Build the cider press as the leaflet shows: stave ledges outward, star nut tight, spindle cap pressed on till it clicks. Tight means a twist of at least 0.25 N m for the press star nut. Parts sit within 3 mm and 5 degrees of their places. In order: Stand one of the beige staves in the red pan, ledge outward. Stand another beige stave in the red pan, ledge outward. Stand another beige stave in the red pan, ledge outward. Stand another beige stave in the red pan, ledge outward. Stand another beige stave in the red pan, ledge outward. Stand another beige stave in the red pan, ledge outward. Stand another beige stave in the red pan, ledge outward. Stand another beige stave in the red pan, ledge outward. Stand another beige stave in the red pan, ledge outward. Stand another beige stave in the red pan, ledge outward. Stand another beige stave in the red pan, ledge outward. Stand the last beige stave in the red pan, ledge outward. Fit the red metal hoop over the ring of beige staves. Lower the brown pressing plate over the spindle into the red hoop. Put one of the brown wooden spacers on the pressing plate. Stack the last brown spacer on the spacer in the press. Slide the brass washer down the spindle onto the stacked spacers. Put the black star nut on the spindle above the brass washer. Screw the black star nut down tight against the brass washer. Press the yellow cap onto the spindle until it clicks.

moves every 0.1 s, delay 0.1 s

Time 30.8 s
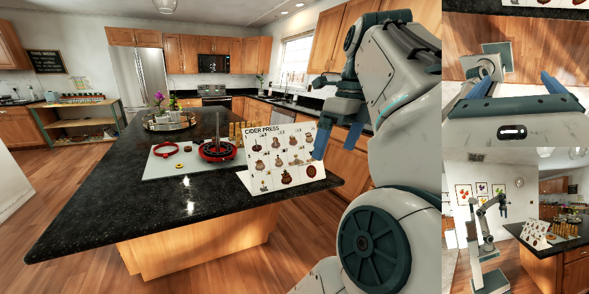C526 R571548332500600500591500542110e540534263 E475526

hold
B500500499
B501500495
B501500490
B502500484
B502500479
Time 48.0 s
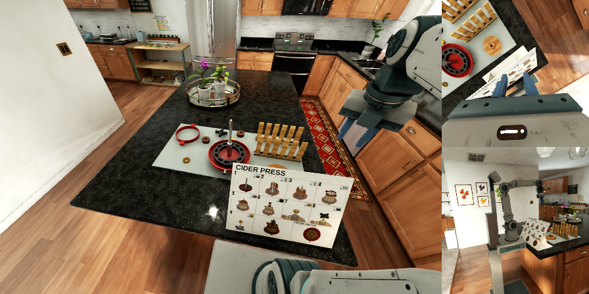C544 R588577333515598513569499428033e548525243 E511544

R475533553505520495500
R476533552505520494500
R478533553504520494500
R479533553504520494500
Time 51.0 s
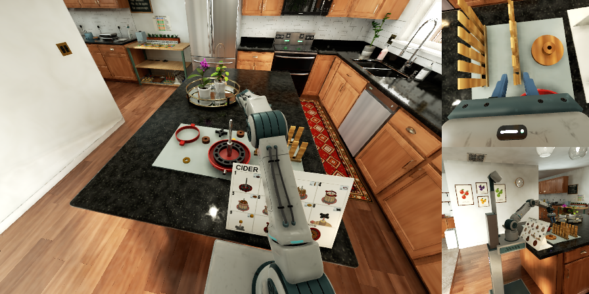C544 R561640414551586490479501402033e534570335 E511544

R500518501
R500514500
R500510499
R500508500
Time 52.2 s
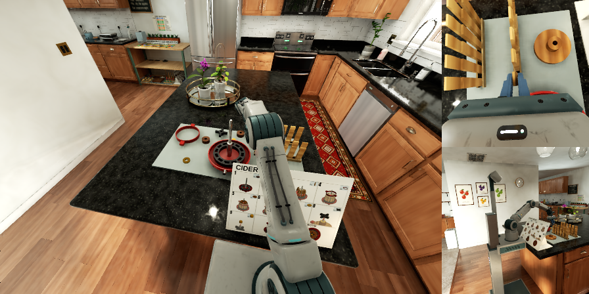C544 R561648415551586490479502402008e533573336 E511544

hold
hold
R500490500
R500478500
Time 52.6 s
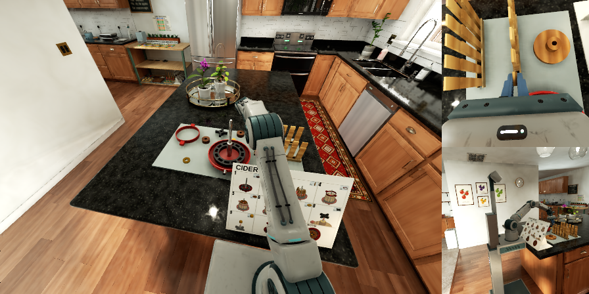C544 R561648414551586490479501402008e533573336 E511544

R499468501501497500500
R496463501501492500500
R490456501500483500500
R484452501499474500500
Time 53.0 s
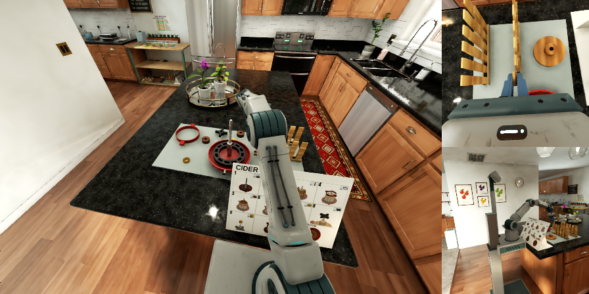C544 R560634415551586495487502401008e533564330 E511544

R482455501499468499500
R482463501500467499500
R484470500500467500500
R484474499500466500500
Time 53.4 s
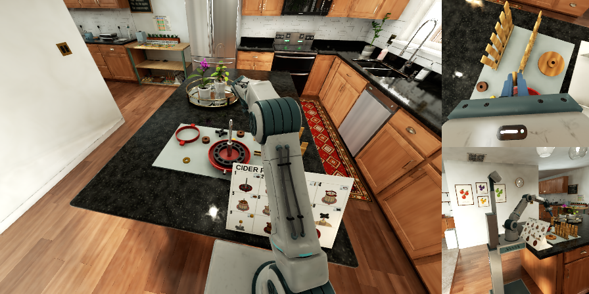C544 R552616415549585519533501406008e534549317 E511544

R485478498500466500500
R486482498500466500500
R486485499500466500500
R486488499500466500500
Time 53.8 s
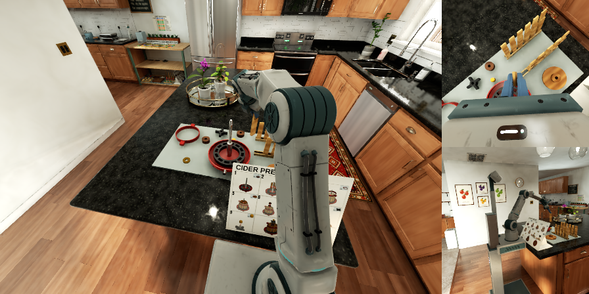C544 R546607415535585540575501434008e540539305 E511544

R486491500500466500500
R487494500500466500500
R487498501500467500500
R486500502500466499500
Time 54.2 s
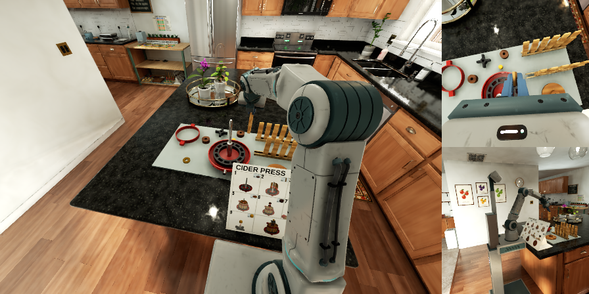C544 R539604415508584553599500485008e548536299 E511544

R486503503500466499500
R486506504500466500500
R486509505500466500500
R485512506500466500500
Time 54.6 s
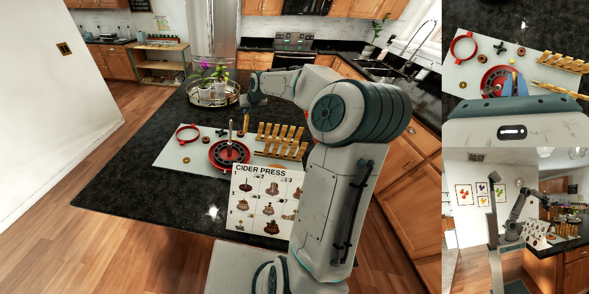C544 R534606416486585552596498528008e558538302 E511544

R484515507500466500500
R484518506500466500500
R484522507500466500500e527534533
R484526507500466500500
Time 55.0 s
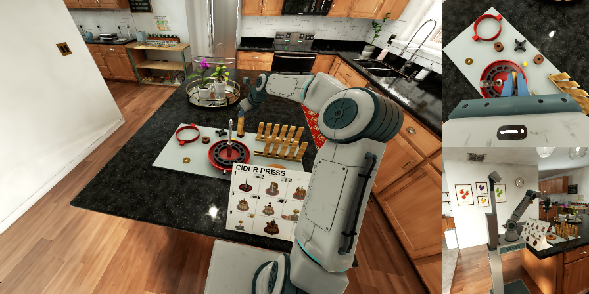C544 R527613419464585538570498571008e570550314 E511544

R484532508500467500500
R484536508501470500500
R488535506501478500500
R493529503500488500500
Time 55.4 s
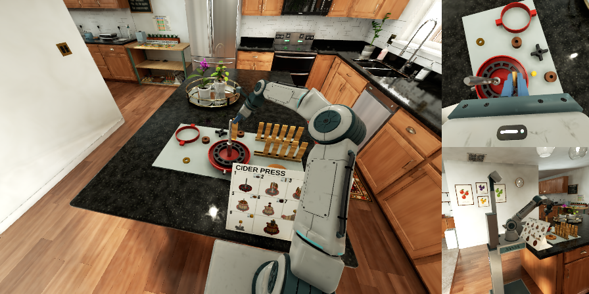C544 R520627422451585518531497595008e574567329 E511544

R497516500500495500500
hold
hold
hold
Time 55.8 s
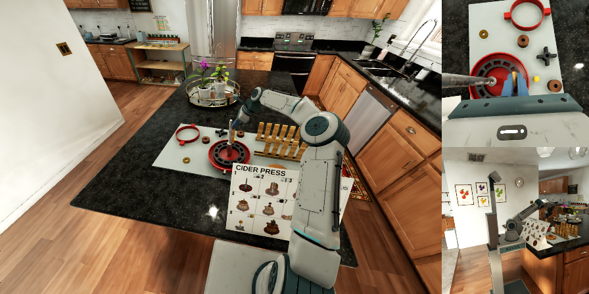C544 R519633423449585514523497597008e573570331 E511544

hold
R500501500500500499500
R499502500
R499503500500500499500
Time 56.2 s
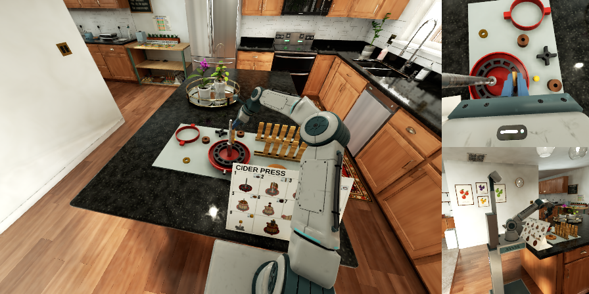C544 R519633423450585514524497597008e573570331 E511544

R500505500
R500506500
R500506500
R500505499
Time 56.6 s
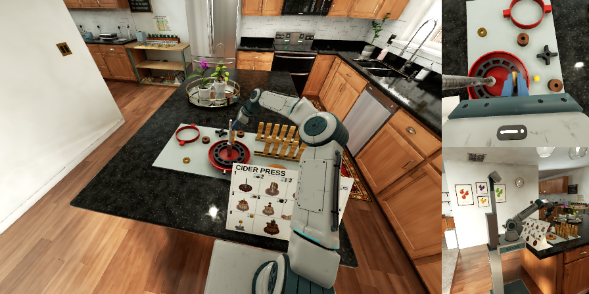C544 R519636423451586515524497597008e573571331 E511544

R500507499
R500509500
R500500501
hold
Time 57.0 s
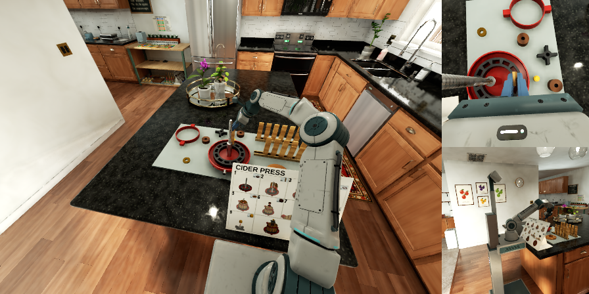C544 R519636423450586515523497597008e573571332 E511544

hold
hold
hold
hold
R500495499
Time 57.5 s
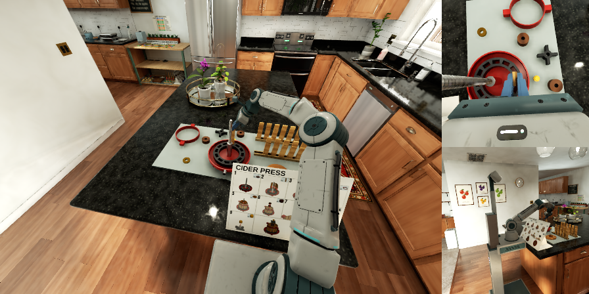C544 R519636423451586515524497597008e573571331 E511544

R500491499
R500492500500500501500
hold
hold
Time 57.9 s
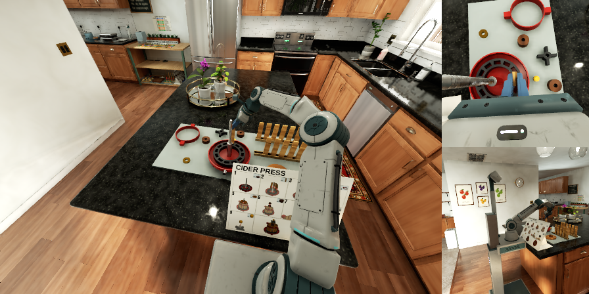C544 R519633423450585514523497597008e573570331 E511544

hold
hold
R500501500
R500502500
R500504499
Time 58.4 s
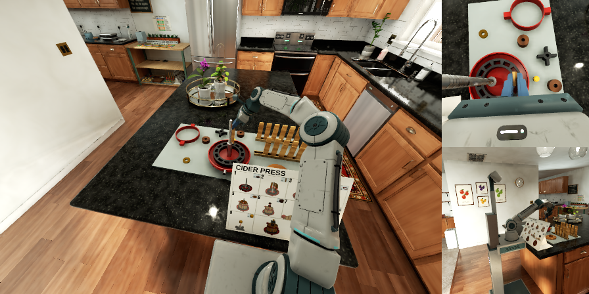C544 R519634423450585514524497597008e573570331 E511544

R500505499
R500505500
R500505500
R500506500
